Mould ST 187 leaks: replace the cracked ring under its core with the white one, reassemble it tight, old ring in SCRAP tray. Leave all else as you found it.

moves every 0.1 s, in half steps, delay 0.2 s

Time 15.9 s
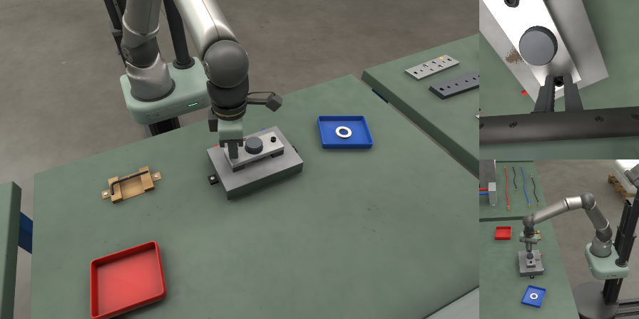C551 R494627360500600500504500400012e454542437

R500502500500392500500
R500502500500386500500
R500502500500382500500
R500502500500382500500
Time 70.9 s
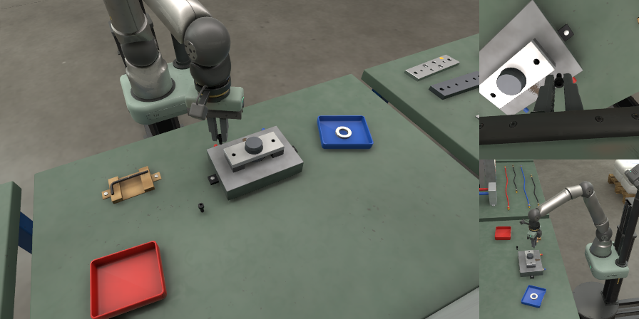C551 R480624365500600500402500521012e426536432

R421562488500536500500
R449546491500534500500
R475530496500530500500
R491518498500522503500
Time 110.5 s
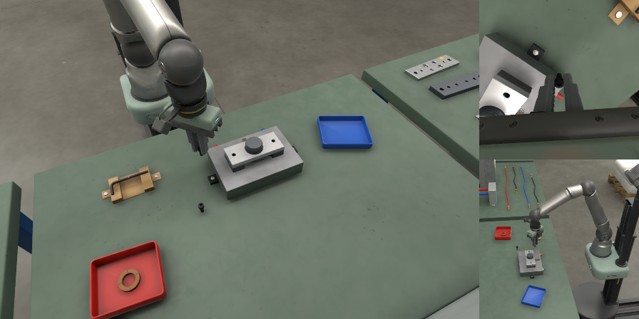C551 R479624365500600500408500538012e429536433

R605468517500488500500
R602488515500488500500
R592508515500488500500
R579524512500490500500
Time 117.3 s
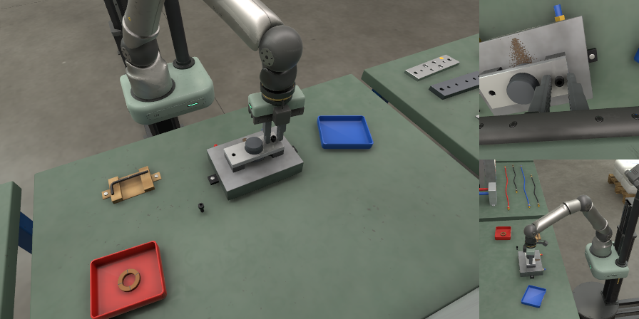C551 R517627371500600500589500546021e455545432

R500502500501382498500e489500489
R498502499500382500500
R502500501500384500500
R498500499498384499500
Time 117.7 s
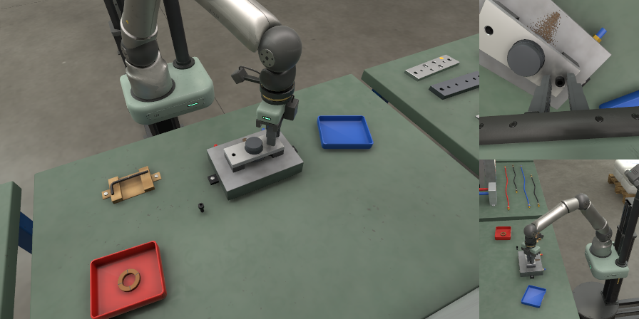C551 R517627371500600501519499598021e452545429

R500500500498382499500
R500500500500382500500
R501500498500388500500
R500500500500396500500
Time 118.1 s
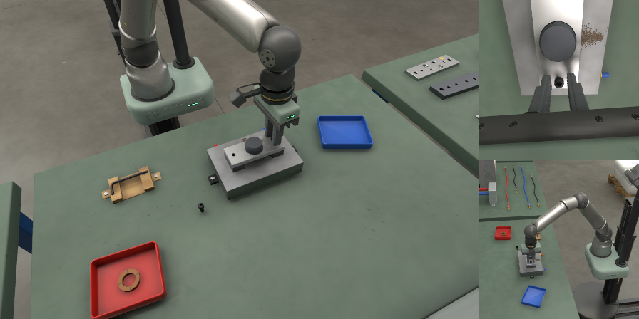C551 R517627371500600500435500576021e449546425

R500500500500424500500
R500500500500464500500
hold
hold
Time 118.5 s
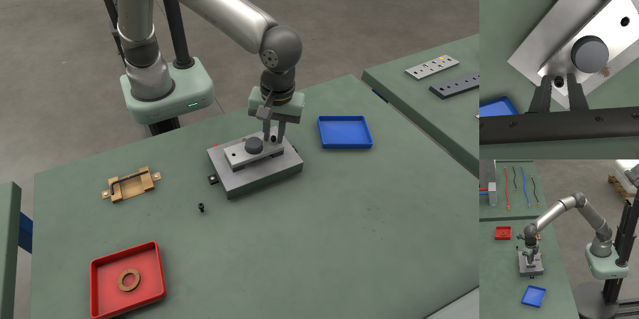C551 R517627370500600500402500520021e447547422

hold
R500500500500500500479
hold
hold
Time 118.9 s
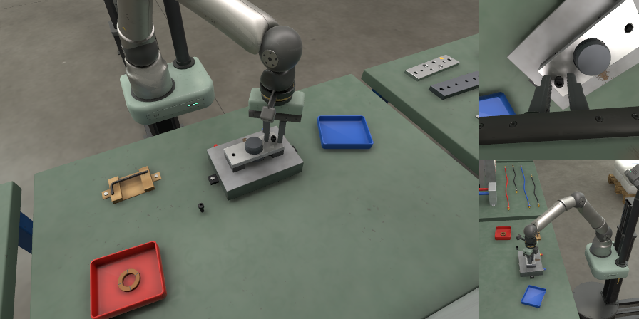C551 R518627371500600500402500519012e446547422

hold
R500500500500522500500
R500500500500562500500
R500500500500594500500
R500500500500610500500
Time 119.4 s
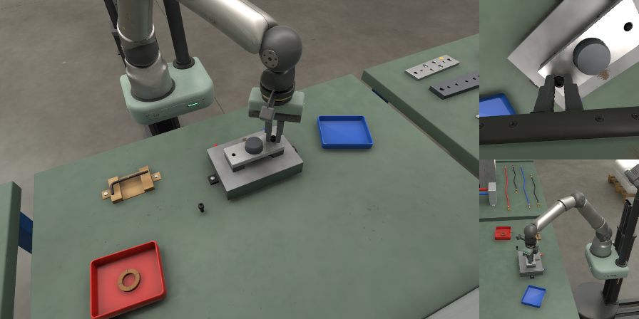C551 R517627371500600500405500532012e447546423

R500500500500616500500
R500500500500616500500
R500500500500616500500
R501500498500618500500
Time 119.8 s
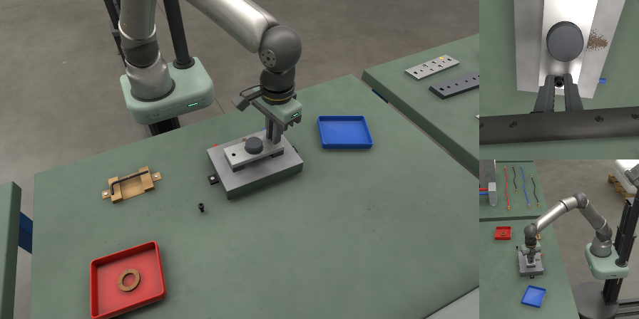C551 R517627371500600500460500592012e451545427

R501500498500618500500
R501500498500618500500
R501500498500616500500
R501500498500616500500
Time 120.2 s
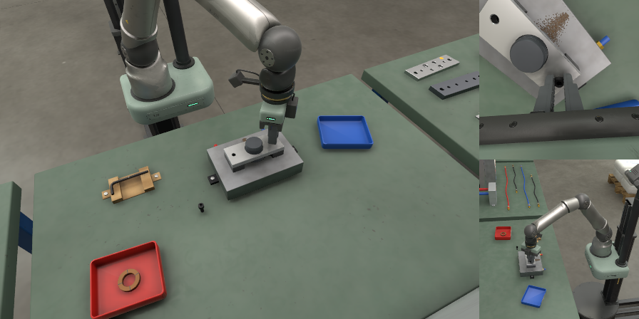C551 R517627371500600500546500589012e454545431

R500500497500618500500
R500500497500618500500
R500500497500618500500
R500500497500618500500
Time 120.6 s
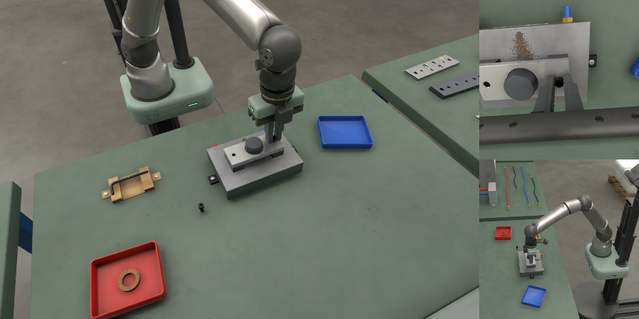C551 R518627371500600500598500520012e458545435

R500500497500618500500
R500500497500616500500
R500500497499612502500
R498500499499606502500
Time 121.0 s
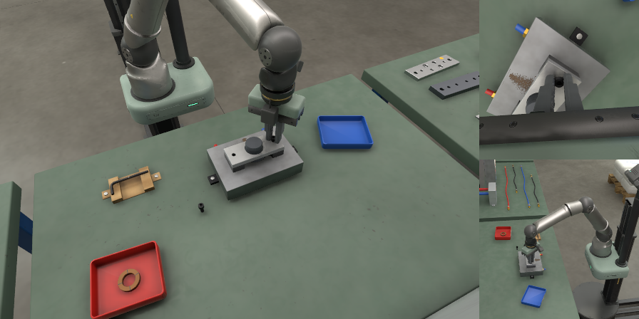C551 R518627371501600500577500436012e462546438

R498500499500578500510
R498500499500536500509
hold
R500500500
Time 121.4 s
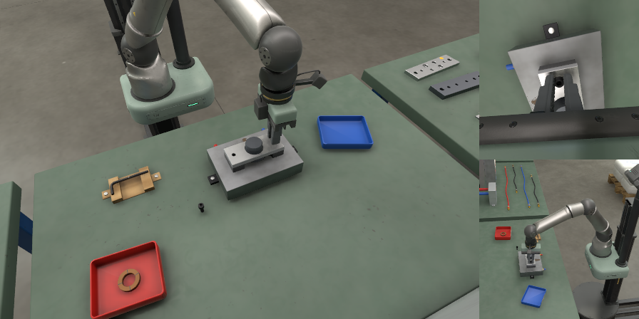C551 R518627371500600500521500402022e464546440

R500500500500478500500
R500500500500438500500
R500500500500406500500
R500500500500390500500
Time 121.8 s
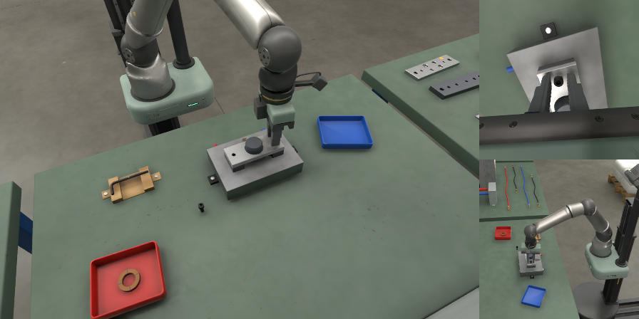C551 R518627371500600500532500405021e463546439

R500500500500384500500
R500500500500384500500
R500500500500384500500
R500500500500382500500
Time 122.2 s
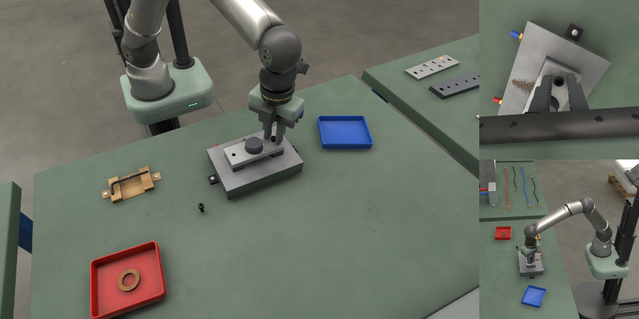C551 R517627371500600500592500460021e459545436

R500500500500382500500
R500500500500384500500
R500500500500382500500
R500500500500382500500
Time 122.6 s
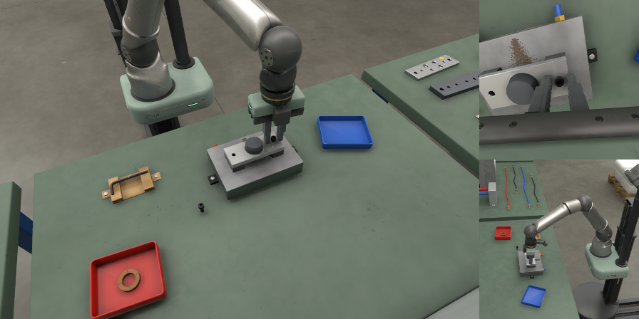C551 R518627371500600500588500547021e455545432

R500500500500384500500
R498500499500384500500
R500502500500382500500
R500502500500382500500e490504487
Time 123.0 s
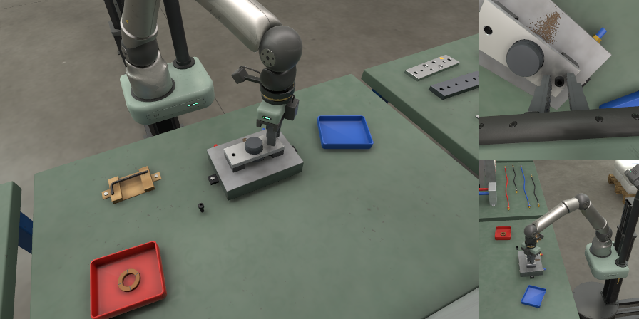C551 R518627371500600500519500598021e452545428

R500500500500382500500
R500498500500382500500
R500500500500388500500
R500500500500396500500
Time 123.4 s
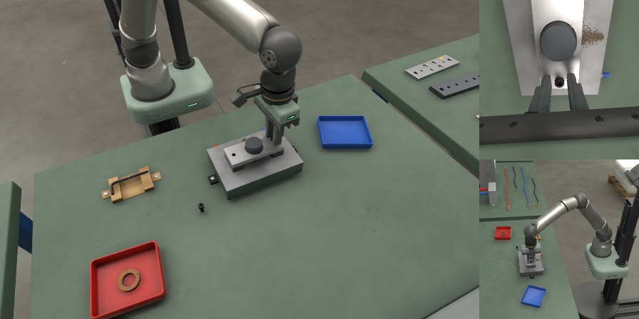C551 R518627371500600500435500576021e449546425

R500500500500424500500
R500500500500464500500
hold
hold
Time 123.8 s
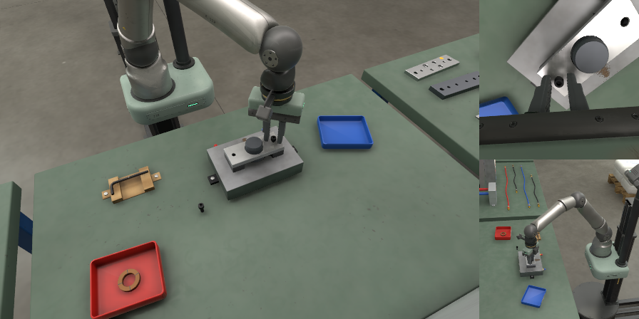C551 R517627370500600500402500520021e446547422

hold
R500500500501500498479
hold
hold
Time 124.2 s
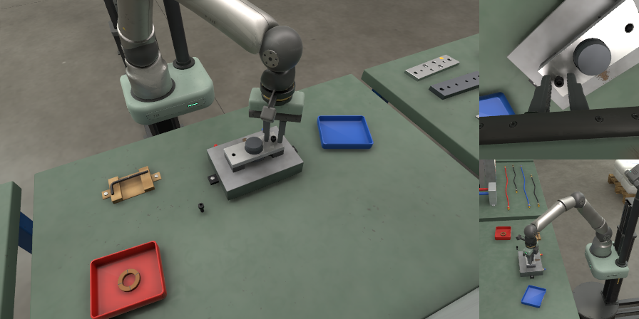C551 R518627371500600500402500519021e446547422

hold
R500500500500524500500
R500500500500562500500
R500500500500592500500
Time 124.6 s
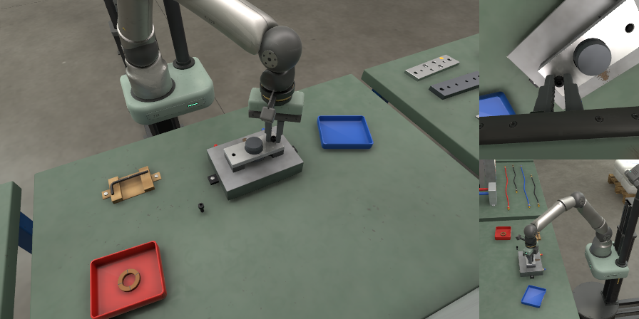C551 R518627371500600500402500521012e447547422

R500500500499608502500
R500500500500616500500
R500500500500618500500
R500500500502616501500
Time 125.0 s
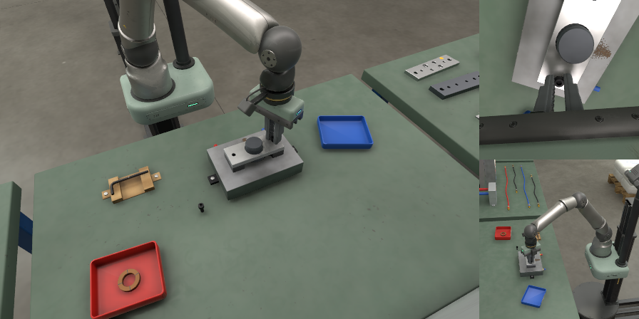C551 R518627371500600500440500580012e450546426

R500500500502616501500
R498500499500618500500
R500500497500618500500
R500500497500618500500
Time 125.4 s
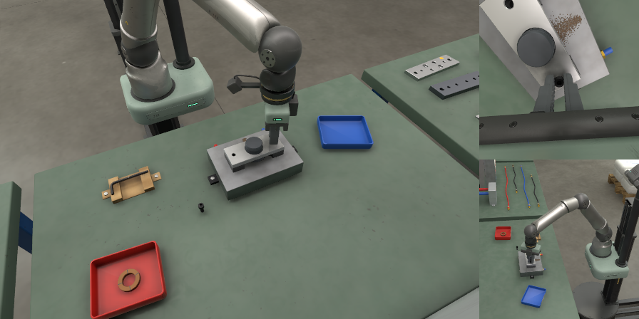C551 R517627371500600500525500597012e453545430

R500500497500618500500
R500500497500618500500
R500500497500616500500
R500500497500616500500
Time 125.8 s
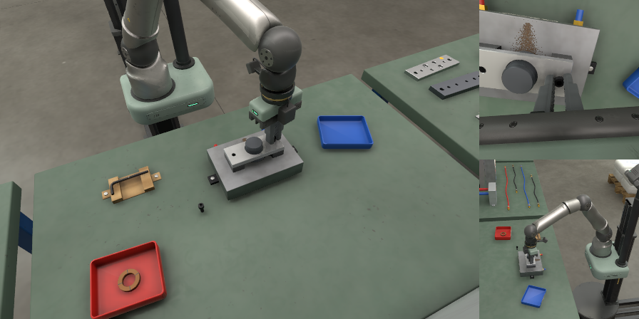C551 R518627371500600500591500541012e457545434

R500500497500618500500
R500500497500618500500
R500500497499618502500
R498500499499612502500
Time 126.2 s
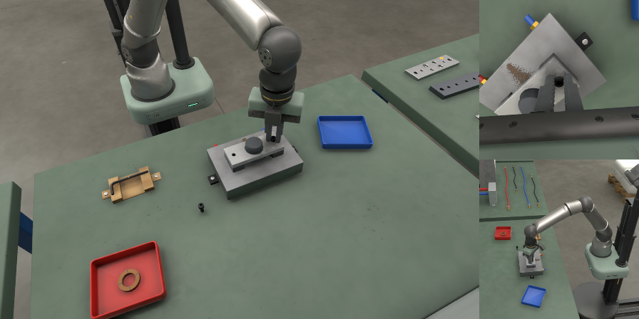C551 R518627371501600500589500454012e461546437

R498500499500604500500
R498500499500578500510
R498500499500536500509
R498500499500508500500
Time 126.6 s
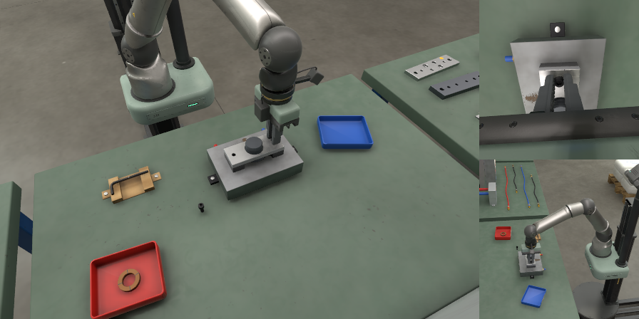C551 R518627371500600500529500404012e464546440

hold
R500500500500478500500
R500500500500438500500
R500500500500406500500
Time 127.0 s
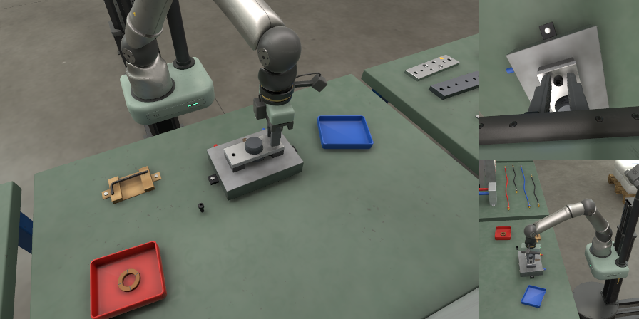C551 R517627371500600500522500402021e464546440

R502500501500390500500
R500500500500384500500
R500500500500384500500
R500500500500384500500
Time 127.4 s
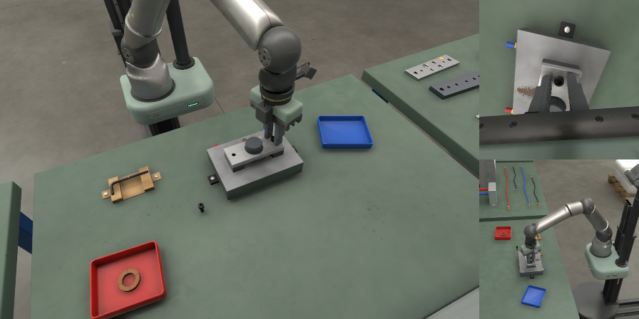C551 R518627371500600500581500441021e460546437

R500500500500382500500
R500500500500382500500
R500500500500384500500
R500500500500384500500
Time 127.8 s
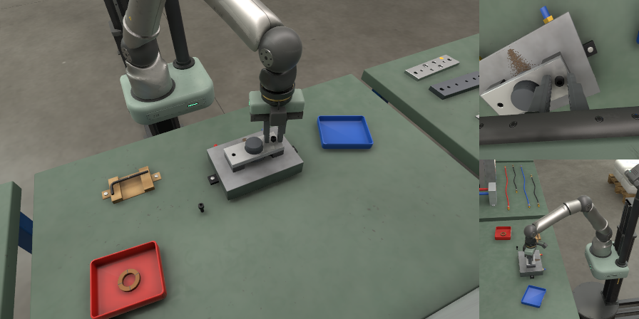C551 R517627371500600500596500526021e456545433

R500500500500382500500e489500489
R500500500500382500500
R500502500500382500500
R498502499501382498500
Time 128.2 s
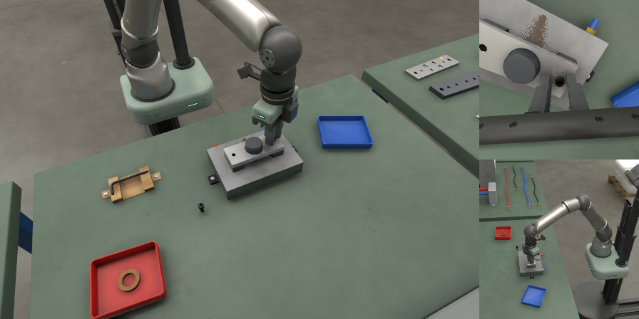C551 R518627371500600500540500592021e453545430

R500500500500384500500
R500500500500384500500
R502500501500382500500
R500500500500386500500
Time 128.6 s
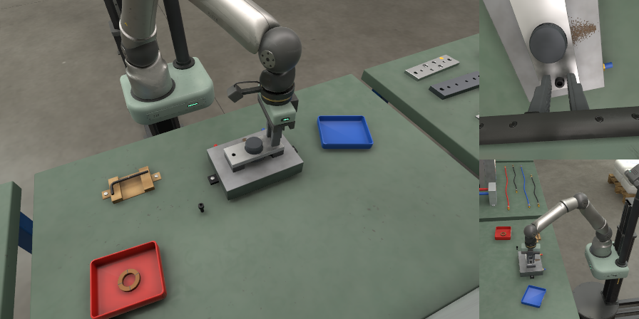C551 R517627371500600500454500589021e450546426

R500500500500396500500
R500500500501424498500
R500500500501464498500
hold
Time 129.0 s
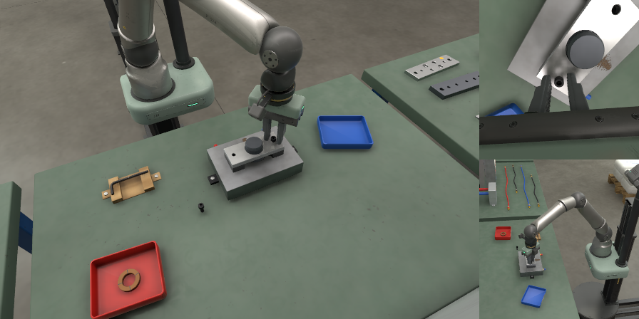C551 R517627370500600500404500528021e446547422

hold
R500500500500502500479
hold
hold
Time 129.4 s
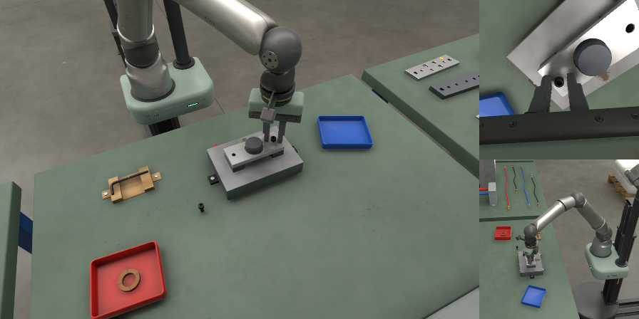C551 R518627371500600501402500519021e446547422

hold
R500500500500506500500
R500500500500540500500
R500500500499580502500
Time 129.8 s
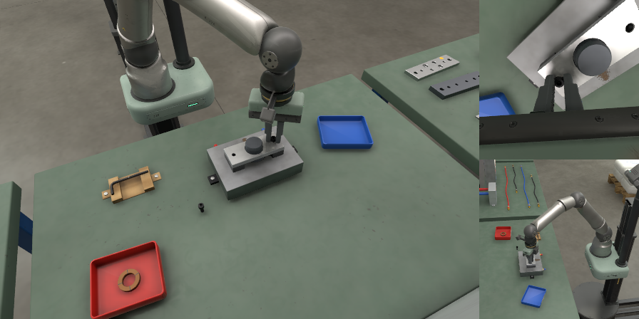C551 R518627371500600501402500521012e446547422

R500500500499602502500
R500500500500612500500
R500500500500616500500
R500500500500618500500
